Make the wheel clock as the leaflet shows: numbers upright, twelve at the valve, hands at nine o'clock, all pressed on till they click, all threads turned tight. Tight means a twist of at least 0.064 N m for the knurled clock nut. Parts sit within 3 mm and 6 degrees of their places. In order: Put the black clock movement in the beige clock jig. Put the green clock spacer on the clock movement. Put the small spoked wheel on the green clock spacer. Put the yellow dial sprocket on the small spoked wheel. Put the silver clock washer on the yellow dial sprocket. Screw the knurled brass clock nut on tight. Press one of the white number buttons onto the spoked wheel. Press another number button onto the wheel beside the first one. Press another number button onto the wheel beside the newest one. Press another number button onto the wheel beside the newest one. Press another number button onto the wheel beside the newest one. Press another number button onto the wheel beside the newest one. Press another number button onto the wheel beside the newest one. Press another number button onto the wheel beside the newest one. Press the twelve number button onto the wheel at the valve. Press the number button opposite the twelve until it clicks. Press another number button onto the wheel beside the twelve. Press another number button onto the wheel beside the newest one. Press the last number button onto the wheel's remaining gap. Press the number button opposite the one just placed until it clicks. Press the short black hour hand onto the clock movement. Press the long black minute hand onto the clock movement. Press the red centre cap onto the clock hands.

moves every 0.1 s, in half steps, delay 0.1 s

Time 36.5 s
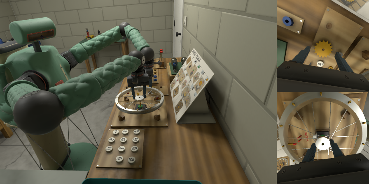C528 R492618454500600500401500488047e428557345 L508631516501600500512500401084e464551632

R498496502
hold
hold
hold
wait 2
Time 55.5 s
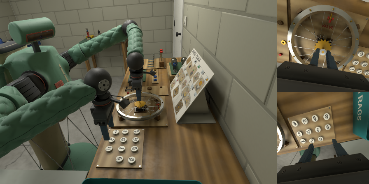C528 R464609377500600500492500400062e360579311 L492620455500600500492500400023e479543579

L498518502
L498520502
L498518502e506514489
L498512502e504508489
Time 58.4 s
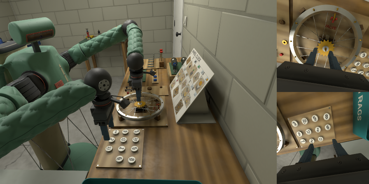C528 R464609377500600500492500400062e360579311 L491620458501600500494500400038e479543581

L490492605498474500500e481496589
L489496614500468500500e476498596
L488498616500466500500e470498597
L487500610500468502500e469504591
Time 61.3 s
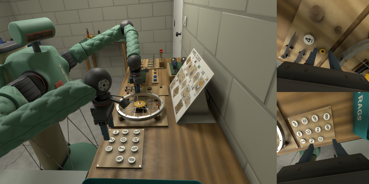C528 R464609377500600500492500400062e360579311 L488637499500600500531500405038e469548620

hold
L498496502500500500477
hold
L498498502
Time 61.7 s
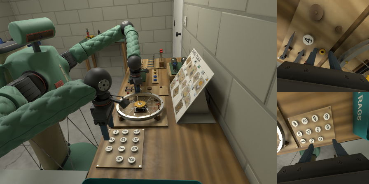C528 R464609377500600500492500400062e360579311 L487637499500600500531500405038e470548619

hold
hold
L498498502500500500493
L498498502500500500504
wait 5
L498486502
L498470502
L498442502
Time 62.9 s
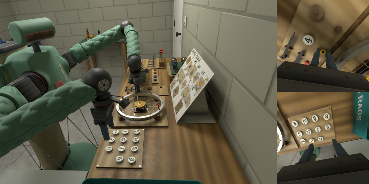C528 R464609377500600500492500400062e360579311 L488637499500600500531500405020e470548619

L498422498500498500500e489464496
L499416484500484500500
L500430465500466500500
L504456440500448500500
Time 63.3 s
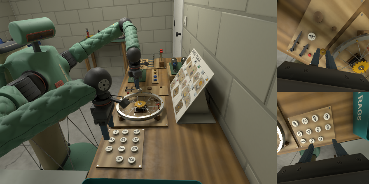C528 R464608377500600500492500400062e360579311 L488623497500600500535500406020e467541619

L509478421500436500500e523468409
L509492409500428500500e524468394
L506496408500426498500
L506496404500428498500
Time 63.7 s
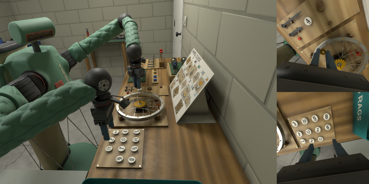C528 R464609377500600500492500400062e360579311 L489617482499600501572501430020e470533603

L507496401500436498500e517484385
L509498411498460498500e515494398
L505500426498482498500
L504504453
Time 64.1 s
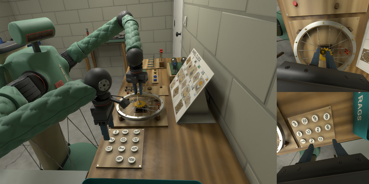C528 R464609377500600500492500400062e360579311 L491617461500600501594500467020e472528582

L502508475
L499506492
L498504500
hold
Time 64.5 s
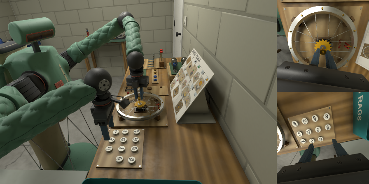C528 R464609377500600500492500400062e360579311 L492619454500600500595500469020e473529575

hold
hold
hold
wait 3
L498504500
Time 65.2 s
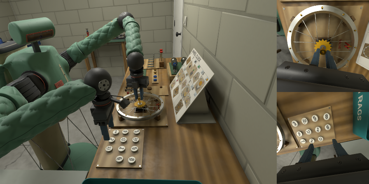C528 R464609377500600500492500400062e360579311 L492620454500600500595500469020e474529575

L498510500
L498518500
L498520502
L496518503
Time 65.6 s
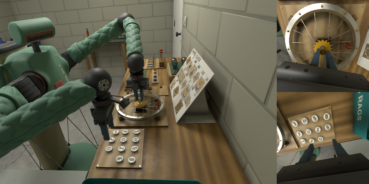C528 R464609377500600500492500400062e360579311 L492623454500600500595500469020e474530574

L496512503
hold
hold
hold
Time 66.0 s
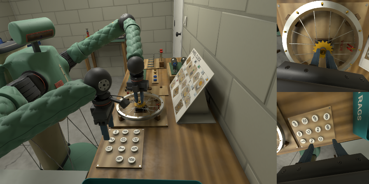C528 R464609377500600500492500400062e360579311 L492625454501600500595499469020e475532574

hold
L496496503500526502500e509518492
L496496503500554502500
L496496503500584500500e518542501
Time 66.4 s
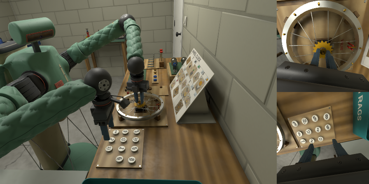C528 R464609377500600500492500400062e360579311 L492625454500600501591500458020e475533574

L496498503498604500500
L496498503500616500500e521552502
L496498503500616502500
L498496502500616500500e518548497
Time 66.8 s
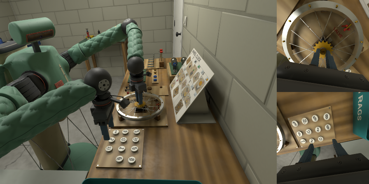C528 R464609377500600500492500400062e360579311 L492625454501600500538500407020e478540577

L498498502500616500500
L498498502500618500500e514540498
L498500502500616500500
L498496502500616500500e513542494
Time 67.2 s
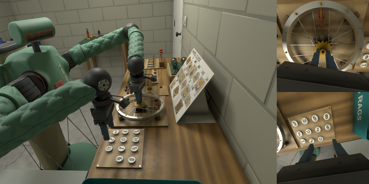C528 R464609377500600500492500400062e360579311 L492625454500600500457500410020e481548579

L498496502500618500500
L498496502500618500500e511538494
L498496502500616500500
L498496502500616498500e509532492
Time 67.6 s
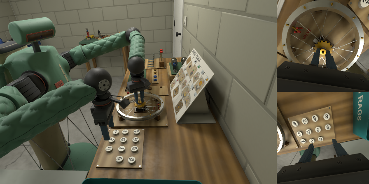C528 R464609377500600500492500400062e360579311 L492626454500600500404499472020e483556580

L498496502500616500500
L498496502500614500500e507528493
L498496502500618500500
L498496502500616500500e507530493
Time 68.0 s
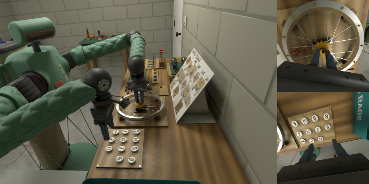C528 R464609377500600500492500400062e360579311 L492626454500600500415500552020e484561580

L498496500500618500500
L498496500500616500500e507528491
L496496501500614500500
L496496501500616500500e505524493
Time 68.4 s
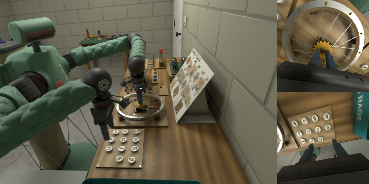C528 R464609377500600500492500400062e360579311 L492626454500600500483500599020e485566580

L496498503500616500500
L496498503500618500500e505526493
L496498503500612502500
L496498503500596502500
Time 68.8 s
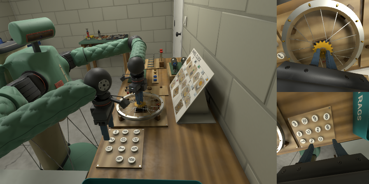C528 R464609377500600500492500400062e360579311 L492626454501600500561499579020e486570580

L496498503500574502500e504518487
L496496503500540500500
hold
hold
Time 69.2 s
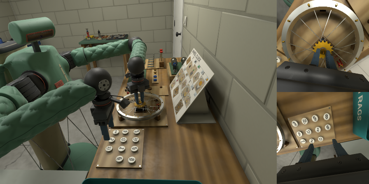C528 R464609377500600500492500400062e360579311 L492626454500600500589499545020e486572580

hold
L496496503500500500510
L496496503500500500508
hold
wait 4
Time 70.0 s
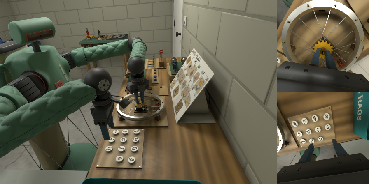C528 R464609377500600500492500400062e360579311 L492626454501600500590499544021e486572580

hold
L498498502500484500500
L498498502500460500500
L498498502498432500500e500496490
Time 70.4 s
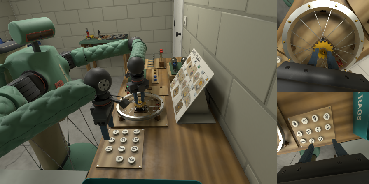C528 R464609377500600500492500400062e360579311 L492626454500600500588499548028e486572580

L498496502498406500500
L498496502500390500500e499486492
L498498500500382500500
L498496500500382500500e500490488
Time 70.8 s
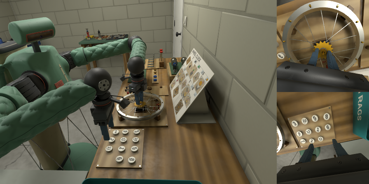C528 R464609377500600500492500400062e360579311 L492626454500600500544500590028e486570580

L498496502500384500500e499488494
L498496502500384500500
L498498502500384500500e498484490
L498496502500382500500
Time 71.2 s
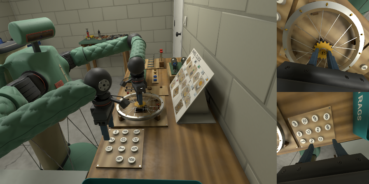C528 R464609377500600500492500400062e360579311 L492626454500600500463500593028e485566580

L500496502500382498500e497478492
L498498502500384498500
L498496502500384500500e498482486
L498498502498384500500
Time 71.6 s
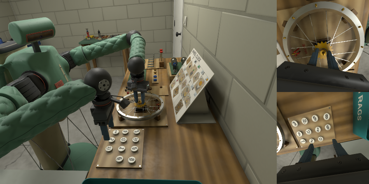C528 R464609377500600500492500400062e360579311 L492625454500600500406500533028e484560580

L498496502498386500500e496480489
L498496502500386500500
L498496502500382500500e495476485
L498496500500384500500
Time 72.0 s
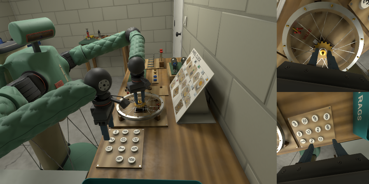C528 R464609377500600500492500400062e360579311 L492626454500600500412500452028e483555579

L498496502500384500500e495476485
L498498502500384500500
L498496502500384498500e493472483
L498498500498384498500e491470481
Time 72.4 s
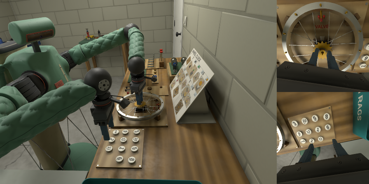C528 R464609377500600500492500400062e360579311 L492625454500600501477500403028e481548578

L498496502498382500500
L498496502500384500500e491470481
L498496502500384500500
L498496502500396500500e490468477
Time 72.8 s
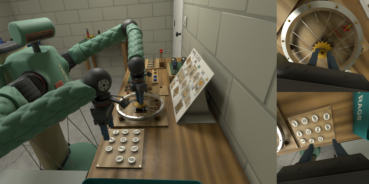C528 R464609377500600500492500400062e360579311 L492626454500600500557500418028e478540576

L498498502500414500500
L498496502500444498489
hold
hold
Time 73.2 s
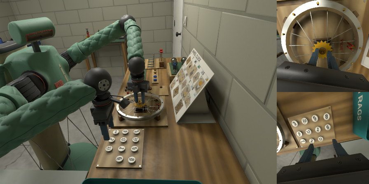C528 R464609377500600500492500400062e360579311 L492626454500600501594500466028e476534574

L498498502500500500500
L498498502500514500500
L498498502500538500496
L498498502500568500500e514534500
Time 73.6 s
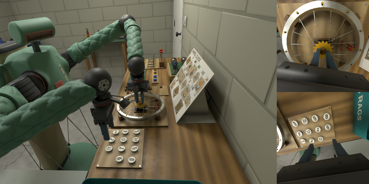C528 R464609377500600500492500400062e360579311 L492626454500600501594500466020e476534574

L498498502500596500500
L498498502500610500500e518548501
L498498502500614500500
L498498500500616500500e518548499
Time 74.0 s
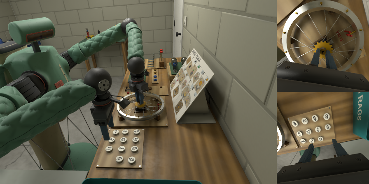C528 R464609377500600500492500400062e360579311 L492626454500600500556500417020e478540577

L498498500500616500500
L498498500500616500500e516546497
L500498502500616500500
L500498500500614500500e513542494
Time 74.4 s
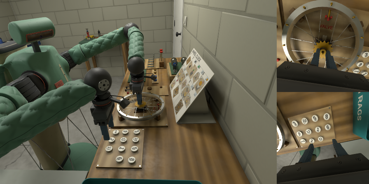C528 R464609377500600500492500400062e360579311 L492626454500600500476500403020e481549578

L498498500500616500500e511536494
L498498500500618500500
L498498500500616500500e510536496
L498498500500618500500
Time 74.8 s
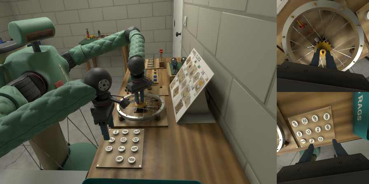C528 R464609377500600500492500400062e360579311 L492626454500600500412500452020e483555579

L498498500500616500500e509536492
L498498500498618500500
L496498501498618500500e507530495
L496498501500616500500
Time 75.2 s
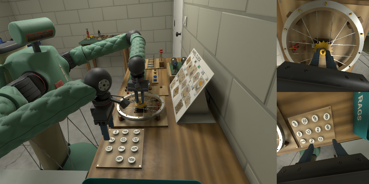C528 R464609377500600500492500400062e360579311 L492626454500600500406500534020e484561580

L496498501500614500500
L498498500500616500500e507530491
L498498500500616500500
L496498501500616500500e505524493
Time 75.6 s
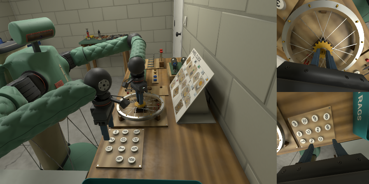C528 R464609377500600500492500400062e360579311 L492626454500600500462500593020e485566580

L496498503500616502500
L498498502500616502500e505526493
L498498502500616500500
L498498502500606500500
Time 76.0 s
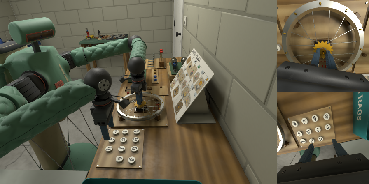C528 R464609377500600500492500400062e360579311 L492626454499600500544500590020e486570580

L498498502500586500500e503516493
L498498502500556500500
L498498502500526500500
hold
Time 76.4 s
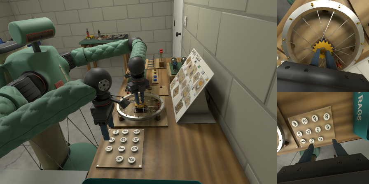C528 R464609377500600500492500400062e360579311 L492626454500600500588500548020e486572580

hold
L498498502500500500510
L498498502500500500508
hold
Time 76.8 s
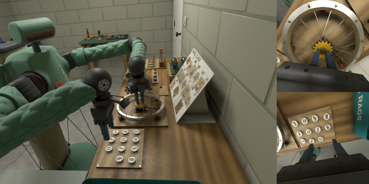C528 R464609377500600500492500400062e360579311 L492626454500600500589500545020e486572580

hold
L498496502500496498500
L498496502500474498500
L498496502500448500500
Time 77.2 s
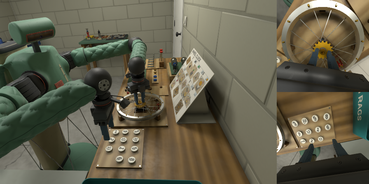C528 R464609377500600500492500400062e360579311 L492626454500600500589500546028e486572580

L498498502498418500500e501496492
L498498502498396500500
L496496503500384500500e499486494
L496498503500384500500
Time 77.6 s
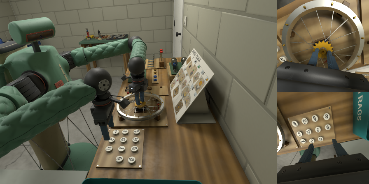C528 R464609377500600500492500400062e360579311 L492626454500600500553500585028e486571580

L498496500500386500500e499486492
L498498502500382500500
L498496502500384500500e498484490
L498496502500382500500
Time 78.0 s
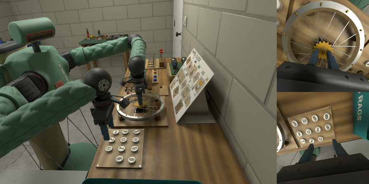C528 R464609377500600500492500400062e360579311 L492626454500600500473500596028e485567580

L498494500500384500500e498482488
L498498502500384500500
L498498502500384498500e498482488
L498498502500382500500
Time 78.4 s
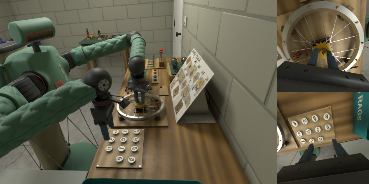C528 R464609377500600500492500400062e360579311 L492626454500600500410500544028e484562580

L498496502500384500500e496478490
L498498502500384500500
L498494502500384500500e496476487
L496498501498382500500
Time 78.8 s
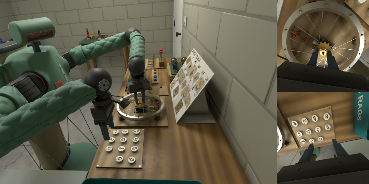C528 R464609377500600500492500400062e360579311 L492626454500600500407500462028e483556579

L498496500500386498500e495478485
L498498502500384500500e493472483
L498496502500384500500
L498496502500384500500
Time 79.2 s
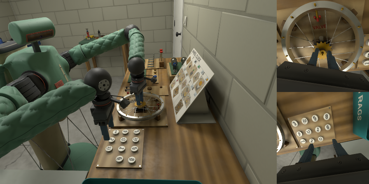C528 R464609377500600500492500400062e360579311 L492626454500600500467500406028e481550578

L498496502500384500500e493474483
L498496502500386498500
L498496502500382498500e489464482
L496498503498388500500
